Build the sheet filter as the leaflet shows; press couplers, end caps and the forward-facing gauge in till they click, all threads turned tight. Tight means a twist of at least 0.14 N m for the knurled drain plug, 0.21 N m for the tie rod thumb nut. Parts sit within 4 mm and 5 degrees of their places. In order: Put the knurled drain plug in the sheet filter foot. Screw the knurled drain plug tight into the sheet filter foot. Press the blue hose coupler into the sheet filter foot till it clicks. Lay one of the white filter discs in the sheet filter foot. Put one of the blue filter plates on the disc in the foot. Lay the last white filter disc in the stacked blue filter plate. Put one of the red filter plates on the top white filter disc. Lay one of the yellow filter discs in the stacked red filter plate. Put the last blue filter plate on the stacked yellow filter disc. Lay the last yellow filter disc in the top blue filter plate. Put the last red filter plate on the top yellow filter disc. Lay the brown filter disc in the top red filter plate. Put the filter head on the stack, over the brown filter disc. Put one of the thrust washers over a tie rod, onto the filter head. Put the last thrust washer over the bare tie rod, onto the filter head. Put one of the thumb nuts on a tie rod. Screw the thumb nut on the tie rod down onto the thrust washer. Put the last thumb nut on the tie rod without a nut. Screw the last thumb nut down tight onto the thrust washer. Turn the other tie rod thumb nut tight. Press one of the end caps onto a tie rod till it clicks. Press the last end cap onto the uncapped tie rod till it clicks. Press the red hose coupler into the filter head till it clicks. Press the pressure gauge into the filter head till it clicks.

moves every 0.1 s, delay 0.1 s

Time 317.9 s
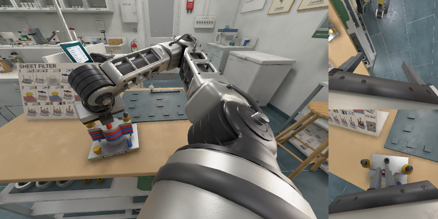C536 R443570325466581548582500557027e513519348 L388516221500600500452500412110e409494160 E438536

R500500500500500500514
hold
hold
R500498500
R500489500500501500500
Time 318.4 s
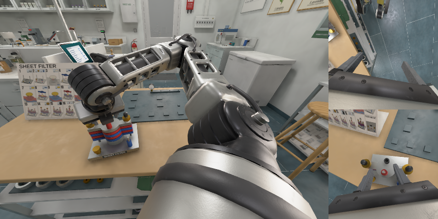C536 R443570325466581548582500557056e513519348 L388516220500600500452500412110e409494160 E438536

R500481505500503500500
R498481520500504500500
R496486533500505500500
R496494532501504500500
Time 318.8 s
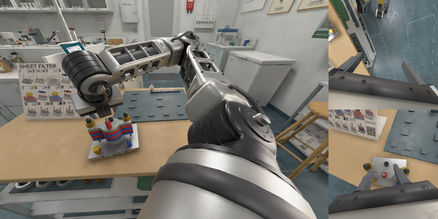C536 R442564328467581549584500555056e515518348 L388516220500600500452500412110e409494160 E438536

R496500527501503500500
R497504530501504500500
R498506537501505501500
R501507543501505501500e515507501
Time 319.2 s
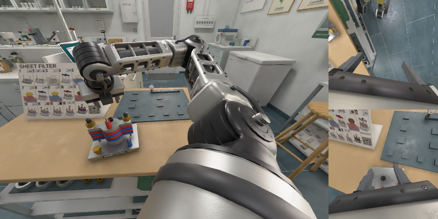C536 R441563342471580552587500550056e520520349 L388516221500600500452500412110e409494160 E438536

R505507544501505501500
R506505535501504501500
R507505526501503500500
R510505529501504500500
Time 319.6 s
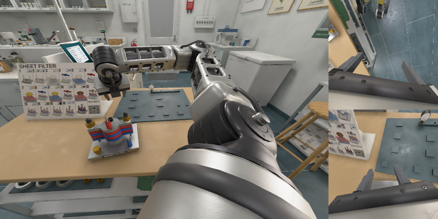C536 R442566359473579555590500543056e526524349 L388516220500600500452500412110e409494160 E438536

R513507537501505500500
R514508539501505500500
R512506535501504501500
R510505529501504501500
